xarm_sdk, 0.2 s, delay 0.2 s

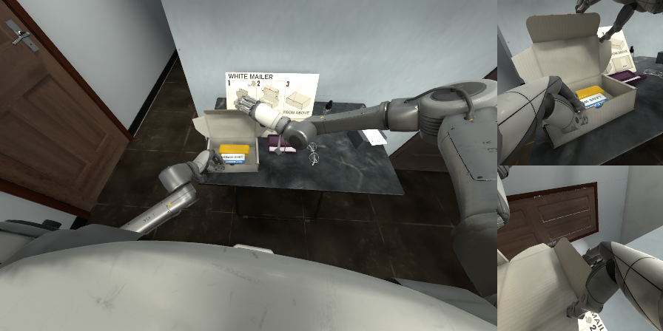R 654 95 232, 68 55 -48, -7 71 70, 86, tips 10 0 134, 25 103 135, 6 102 135, -11 103 131. L 498 188 59, 24 -48 -85, -97 -6 -24, 0, tips 17 -43 134, 24 -57 136, 6 -54 134, -11 -51 131. Base. Camera 123 12 700, 52 8 -85, 16 -99 0
right.set_servo_cartesian([653.8, 94.9, 232.0, 124.7, 31.6, 148.6])
right.set_gripper_position(709)
right.move_thumb(10.3, -0.2, 133.8)
right.move_index(24.8, 102.9, 135.2)
right.move_middle(6.5, 102.0, 135.3)
right.move_ring(-11.0, 102.8, 131.1)
left.set_servo_cartesian([498.1, 188.2, 59.1, -164.2, -28.3, -94.4])
left.set_gripper_position(0)
left.move_thumb(17.3, -42.8, 133.7)
left.move_index(24.2, -57.2, 135.8)
left.move_middle(5.9, -54.5, 134.2)
left.move_ring(-10.7, -51.4, 130.7)
base.move(0.0, 0.0, 0.0)

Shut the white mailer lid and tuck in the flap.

right.set_servo_cartesian([634.0, 93.4, 218.0, 124.1, 37.5, 156.7])
right.set_gripper_position(699)
right.move_thumb(10.3, 0.7, 133.8)
right.move_index(25.0, 102.4, 135.3)
right.move_middle(6.4, 102.7, 135.3)
right.move_ring(-11.0, 102.9, 131.1)
left.set_servo_cartesian([497.8, 188.6, 59.0, -164.1, -28.0, -94.4])
left.move_thumb(16.3, -75.9, 117.1)
left.move_index(20.0, -33.2, 123.8)
left.move_middle(5.8, -47.4, 130.6)
left.move_ring(-11.0, -47.0, 128.4)
base.move(-0.1, 0.0, 0.0)
